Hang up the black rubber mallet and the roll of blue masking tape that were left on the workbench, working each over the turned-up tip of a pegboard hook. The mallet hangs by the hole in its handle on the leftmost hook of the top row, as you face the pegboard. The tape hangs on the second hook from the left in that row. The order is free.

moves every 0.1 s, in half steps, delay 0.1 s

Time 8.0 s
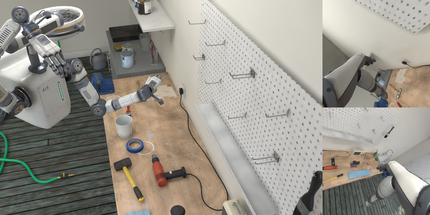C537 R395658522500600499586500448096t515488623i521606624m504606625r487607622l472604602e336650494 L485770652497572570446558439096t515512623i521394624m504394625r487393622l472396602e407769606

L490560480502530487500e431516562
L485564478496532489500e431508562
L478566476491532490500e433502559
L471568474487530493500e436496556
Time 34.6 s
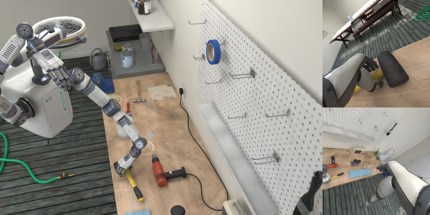C537 R395673521500600499586500448096t515488623i521606624m504606625r487607622l472604602e336665494 L437866577498600505589500546043t515482625i521425625m504425625r488424621l473422609e424775612

hold
hold
hold
L500498500
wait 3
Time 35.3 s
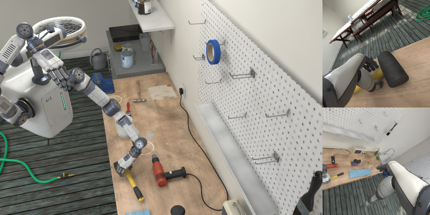C537 R395673522500600499586500448096t515488623i521606624m504606625r487607622l472604602e336665494 L437866577498600505589500546043t515482625i521425625m504425625r488424621l473422609e424775612

L498504501t500497500m500501500r500505500l500504500
L497508499t500491499i500504500m500503500r500506500l500506500
Lt500495500m500505500l500506500
Lt500496500i500504500m500505500r500504500l500506500
Lt500497500i500504500m500505500r500504500l500505500
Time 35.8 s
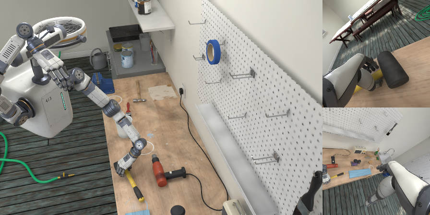C537 R395673522500600499586500448096t515488623i521606624m504606625r487607622l472604602e336665494 L437867577497600505589500546036t515477624i521427625m504426625r488428621l473426609e423775611

Lt500496500i500504500m500505500r500504500l500505500
Lt500496500i500504500m500505500r500504500l500505500
Lt500501500i500504500m500505500r500504500l500504500
Li500504500m500505500r500504500l500504500
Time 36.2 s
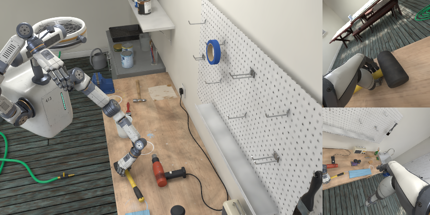C537 R395673522500600499586500448096t515488623i521606624m504606625r487607622l472604602e336665494 L437867577498600505589500546026t515473625i521432625m504434625r488434621l473433609e423775611

Li500504500m500506500r500504500l500504500
Li500504500m500506500r500504500l500504500
Li500504500m500506500r500504500l500504500
Li500504500m500501499r500499500l500504500
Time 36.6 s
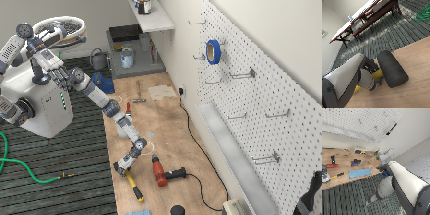C537 R395673522500600499586500448096t515488623i521606624m504606625r487607622l472604602e336665494 L437867577497600505589500546022t515475624i521437625m504440626r488438621l473438609e423775611

Li500504500r500499500l500504500
Li500505500l500504500
Lt500497500i500501500m500501500l500502500
Lt501489498i500504498m501503499r500501500l499500500
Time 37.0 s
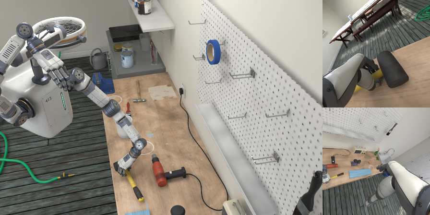C537 R395673521500600499586500448096t515488623i521606624m504606625r487607622l472604602e336665494 L437867577497600505589500546020t515475624i521441626m504441625r488438622l473443609e423775611

Lt502481495i499508497m501505498r500502499l500501500
Lt502476492i499511495m501507497r500503499
Lt502479493
Lt502478493i500512495m500508497l501503499
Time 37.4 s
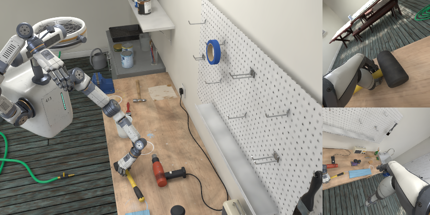C537 R396673522500600499586500448096t515488623i521606624m504606625r487607622l472604602e336665494 L437867577498600505589500546015t515471624i521442625m504442625r488439621l472443609e423775611

Li500512496
hold
Lt501478493
hold
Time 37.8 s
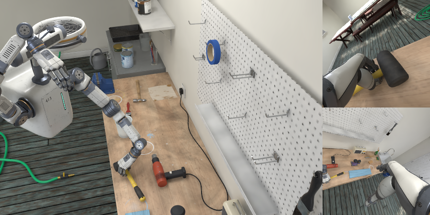C537 R396673522500600499586500448096t515488623i521606624m504606625r487607622l472604602e336665494 L437867577498600505589500546014t516471624i522442625m504443625r488440621l473444609e423775611

hold
hold
L502496499
hold
hold
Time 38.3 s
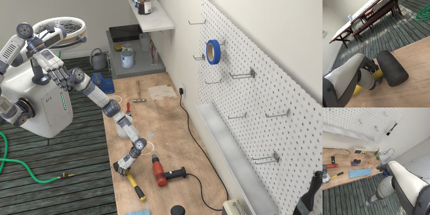C537 R396673522500600499586500448096t515488623i521606624m504606625r487607622l472604602e336665494 L437867577498600505589500546014t516471624i522442625m504443625r488440621l473445609e423775611

hold
R500496500 L500494500e500494500
R500482500e500482500 L500480500e500482500
R500466500e500466500 L499464498e499466504
R498458501e500458500 L500452500e502458512
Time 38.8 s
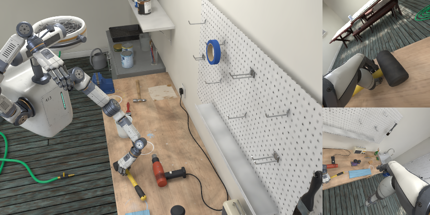C537 R396671522500600499586500449096t515488623i521606624m504606625r487607622l472604602e336663494 L437865577497600505589500546014t516471624i522442625m504443625r488440621l473445609e423773611

R498458501e500458500 L500452500t499478493l501501500e501458508
R498468501e499464496 L500464500e499464496
R500484500e499480496 L499482498e499480490
Le500494494
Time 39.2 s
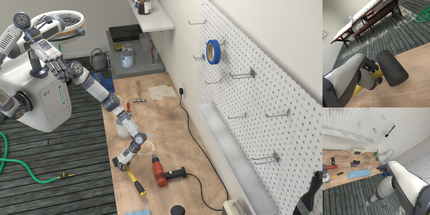C537 R395663522500600499586500448096t515488623i521606624m504606625r487607622l472604602e336655494 L437856577498600505589500546014t516471624i522442625m504443625r488440621l473445609e423765612

hold
hold
hold
hold
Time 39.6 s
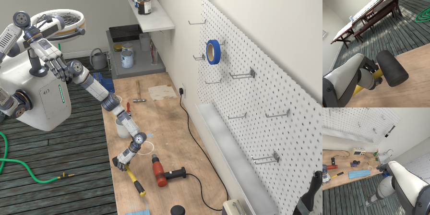C537 R396662522500600499586500448096t515488623i521606624m504606625r487607622l472604602e336654494 L437856577498600505589500546014t516471624i522442625m504443625r488440621l473445609e423764611

hold
Le492508501
hold
Le486510496
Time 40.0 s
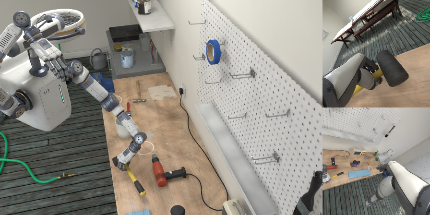C537 R396662522500600499586500448096t515488623i521606624m504606625r487607622l472604602e336654494 L437856577497600505589500546014t516471624i522442625m504443625r488440621l473445609e422765611

hold
L498498501e487510493
L500486500e486510509
L497466499e486510534
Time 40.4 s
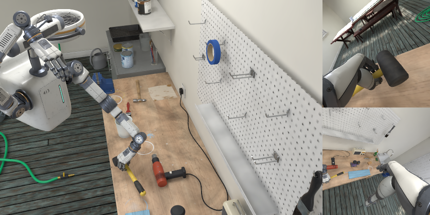C537 R396662522500600499586500448096t515488623i521606624m504606625r487607622l472604602e336654494 L437856577497600505589500546014t516471624i522442625m504443625r488440621l473445609e420766610

L502446499e489506552
L500434500499498498500e491502557
L500420500499494498500
L498404501499488496500
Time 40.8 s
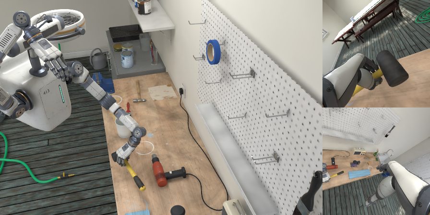C537 R396662522500600499586500448096t515488623i521606624m504606625r487607622l472604602e336654494 L437844577499600505588499547014t516471624i522442625m504443625r488440621l473444609e417768619

L502394506498482492500
L507392517494478489500
L514398531494474487500
L520402544494470487500
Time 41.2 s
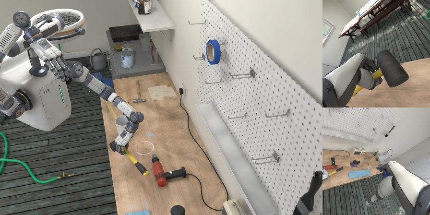C537 R396662522500600499586500449096t515488623i521606624m504606625r487607622l472604602e336654494 L439822580504600502580495559014t515471624i522443625m504443625r488440621l473444609e414764635

L523406552493468485500e476462577
L523408552493468485500
L523408552493470485500t499478492i499510496
L523408552493470485500
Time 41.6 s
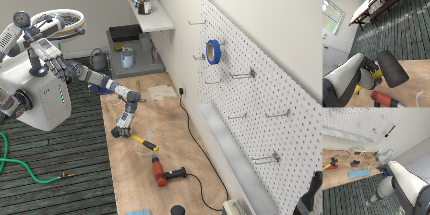C537 R396662522500600499586500449096t515488623i521606624m504606625r487607622l472604602e336654494 L444802592515599500563491577014t515472624i522443625m504443625r488440621l473444609e409756652

L522406550494470487500e467470542
L523404545496470487500
L521402541496470487500
L519400540496472487500
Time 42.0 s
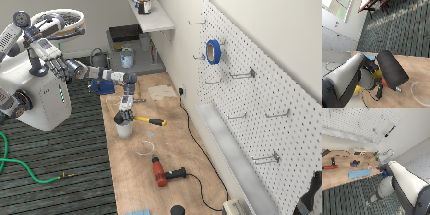C537 R396662522500600499586500449096t515488623i521606624m504606625r487607622l472604602e336654494 L449782602525597500544489589014t515472624i522443625m504443625r488440621l473444609e402749662

L516398537496474487500
L515398533496476489500
L516394531494476489500
L515392529495478491500
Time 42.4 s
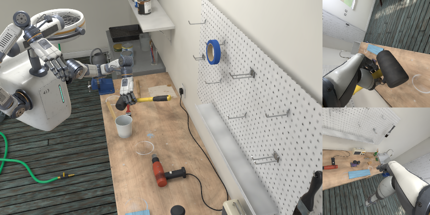C537 R396662522500600499586500448096t515488623i521606624m504606625r487607622l472604602e336654494 L452760610533594502526489596014t515472624i522443625m504443625r488440621l473444609e401747664

L512394524497480490500
L509392522497480490500
L509394520498480492500
L507394517498482492500
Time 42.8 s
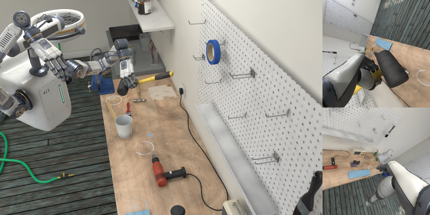C537 R396662522500600499586500448096t515488623i521606624m504606625r487607622l472604602e336654494 L455737616539592504510491599014t515471624i522443625m504443625r488440621l473444609e408739665

L507390517498482492500
L507390517498484492500
L507394515498484492500
L507392515497482490500
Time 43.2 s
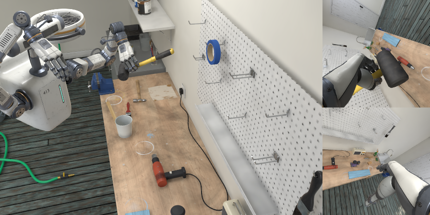C537 R396662522500600499586500448096t515488623i521606624m504606625r487607622l472604602e336654494 L457714620543590508497493600014t515471624i522443625m504443625r488440621l473444609e415725667

L509396516498484492500t500478493r501502499l502503499
L516402516496484493500
L526414517498486494500
L541430518498490494500
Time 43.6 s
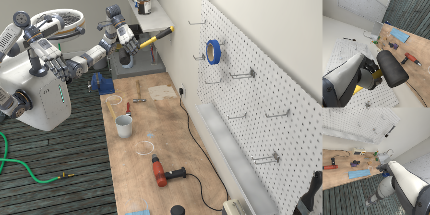C537 R396662522500600499586500448096t515488623i521606624m504606625r487607622l472604602e336654494 L460692624547588511485496599014t515471624i522443625m504443625r488440621l473444609e418707667

L552448519499494496500
L558466517499496498500
L555478514
L547486510501498497500r500501500l500501499
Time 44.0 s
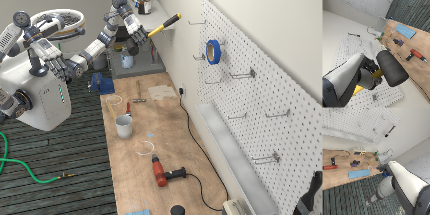C537 R396662522500600499586500448096t515488623i521606624m504606625r487607622l472604602e336654494 L471683628548587512481497598014t516471624i522443625m504443625r488440621l474445609e419695664

L530492507
L511496503
hold
hold
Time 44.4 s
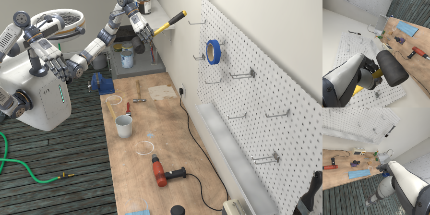C537 R396662522500600499586500448096t515488623i521606624m504606625r487607622l472604602e336654494 L477682629549586513480497598014t516471624i522442625m504443625r488440621l473445608e419691663

hold
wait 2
L496498499
hold
hold
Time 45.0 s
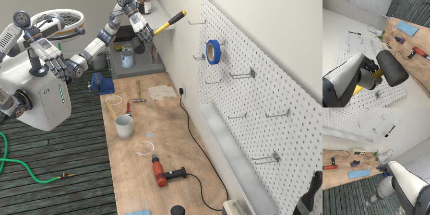C537 R396662522500600499586500448096t515488623i521606624m504606625r487607622l472604602e336654494 L477682629549586513480497598014t516471624i522442625m504443625r488440621l473445608e419692663

hold
L509504495494500502500
L518512490492500502500
L520516490492498502500
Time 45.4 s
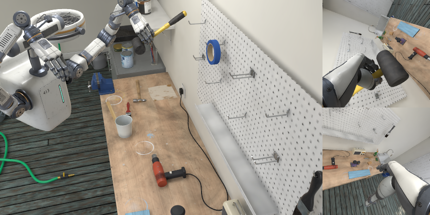C537 R396662522500600499586500448096t515488623i521606624m504606625r487607622l472604602e336654494 L478683628548587511480499598014t516471624i522442625m504443625r488440621l473445608e419692663

L517512493492498502500
L509506495
L501500497498500501500
hold
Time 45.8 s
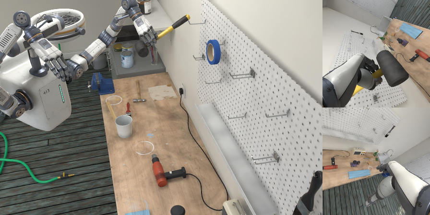C537 R396662522500600499586500448096t515488623i521606624m504606625r487607622l472604602e336654494 L481685627547588508479503598014t516471624i522442625m504443625r488440621l473445608e420694663

Li499510497l502501500
L498498501
L500502500
L501504497
L502506499i499511496l500500499
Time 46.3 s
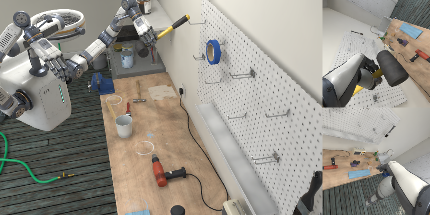C537 R396662522500600499586500448096t515488623i521606624m504606625r487607622l472604602e336654494 L481686627547588507479503598014t516471624i522442626m504443625r488440621l474444609e420694663

L502506499
L502506499
L502506499
L503506501l501499500
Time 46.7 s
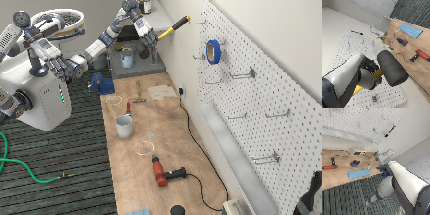C537 R396662522500600499586500448096t515488623i521606624m504606625r487607622l472604602e336654494 L482688627547588507479503598014t516471624i522442626m504443625r488440621l474444608e420695664

L503506501
L502508499
L502508499
L503506501l499499501
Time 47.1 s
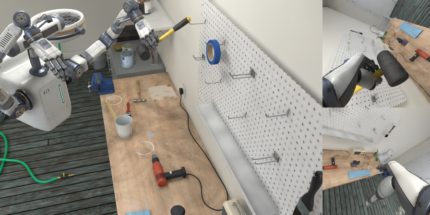C537 R396662522500600499586500448096t515488623i521606624m504606625r487607622l472604602e336654494 L483690627547588507479503598014t516471624i522442626m504443625r488440621l474443608e420697664

L503506501
L502506499
L502506499m500508496l500501500
hold
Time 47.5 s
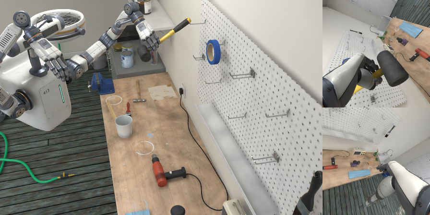C537 R396662522500600499586500448096t515488623i521606624m504606625r487607622l472604602e336654494 L484692627547588507479503598014t516471624i522442626m504443625r488440621l473442609e420698664

hold
hold
L498498501
L503502501
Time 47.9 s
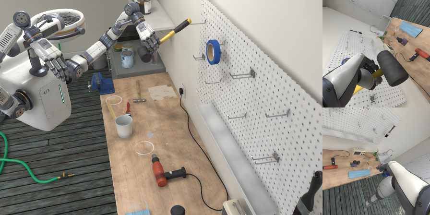C537 R396662522500600499586500448096t515488623i521606624m504606625r487607622l472604602e336654494 L484692627547588507479503598014t516471624i522442626m503443625r488440621l473442609e420699664

L504506501
L504508501
L503506501
L503506501501500497500
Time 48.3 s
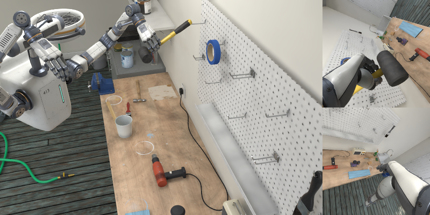C537 R396662522500600499586500448096t515488623i521606624m504606625r487607622l472604602e336654494 L485694628547588507479503598014t516471624i522442626m503443625r488440621l473442609e420699665

L504506501501500496500
L504506501501500496500
L504506501
L503506501501500497500t498479493l500502500
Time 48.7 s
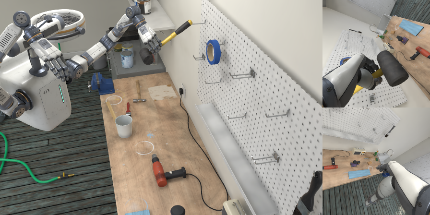C537 R396662522500600499586500448096t515488623i521606624m504606625r487607622l472604602e336654494 L486696628549587508479503598014t516471624i522442626m503443625r488440621l473442609e420701665

L503506501501500496500
L504506501501500496500
L504506501501500497500
L504508501501500497500
